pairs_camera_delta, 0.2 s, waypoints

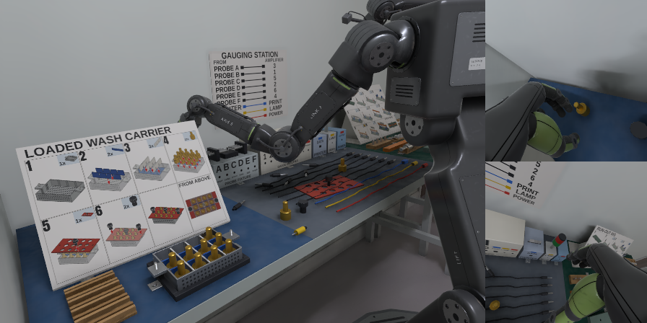R 413 -326 1112, 6 96 28, -14 -27 95, 96, tips 15 -12 123, 21 106 124, 4 106 125, -13 107 122, -28 104 102. L -235 12 1016, 0 96 29, 100 0 -1, 34, tips 15 -22 124, 24 -72 125, 6 -72 125, -10 -41 66, -21 -39 59. Base. Camera 394, -6 -96 -29

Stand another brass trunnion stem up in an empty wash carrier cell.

R: position x=+0 y=+0 z=+0 | L: position x=-44 y=+7 z=+10 rotation rx=+0.0 ry=-0.8 rz=+0.3 thumb thumb_x=+0 thumb_y=+0 thumb_z=+0 index index_x=+0 index_y=-1 index_z=+0 middle middle_x=+0 middle_y=+0 middle_z=+0 ring ring_x=+0 ring_y=+0 ring_z=+0 little little_x=+0 little_y=+0 little_z=+0
